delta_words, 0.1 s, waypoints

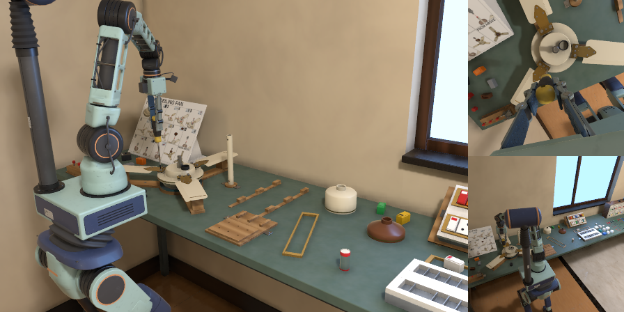R -308 430 1709, 0 100 3, 59 2 -80, 31. Base. Camera 689, -1 31 95, 100 3 0

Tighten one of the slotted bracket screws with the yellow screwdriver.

R ccw 26 close 9
